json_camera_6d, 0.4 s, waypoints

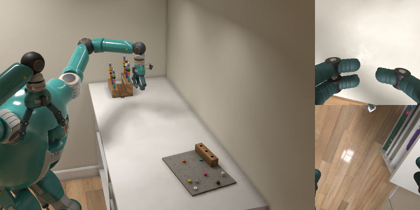R -393 80 1241, -1 90 43, 71 -30 64, 126, tips 0 -75 146, 12 74 147, -12 74 147. L -100 -92 2052, -1 90 44, 48 39 -79, 18, tips 0 18 129, 12 -17 131, -12 -17 131. Base. Camera 1772, 0 -90 -43
{"right": {"position": [-0.393, 0.080, 1.241], "rotation": [-0.705, -0.312, 0.637, 0.709, -0.297, 0.639], "gripper": 0.126, "thumb": [0.000, -0.075, 0.146], "index": [0.012, 0.074, 0.147], "middle": [-0.012, 0.074, 0.147]}, "left": {"position": [-0.100, -0.092, 2.052], "rotation": [0.880, -0.202, 0.430, 0.475, 0.386, -0.791], "gripper": 0.018, "thumb": [0.000, 0.018, 0.129], "index": [0.012, -0.017, 0.131], "middle": [-0.012, -0.017, 0.131]}, "base": [0.000, 0.000, 0.000]}

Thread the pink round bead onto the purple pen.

{"right": {"position": [-0.393, 0.080, 1.241], "rotation": [-0.705, -0.312, 0.637, 0.709, -0.298, 0.639], "gripper": 0.126, "thumb": [0.000, -0.075, 0.146], "index": [0.012, 0.074, 0.147], "middle": [-0.012, 0.074, 0.147]}, "left": {"position": [-0.079, -0.069, 2.021], "rotation": [0.810, -0.251, 0.531, 0.587, 0.349, -0.731], "gripper": 0.018, "thumb": [0.000, 0.018, 0.129], "index": [0.012, -0.017, 0.131], "middle": [-0.012, -0.017, 0.131]}, "base": [0.000, 0.000, 0.000]}
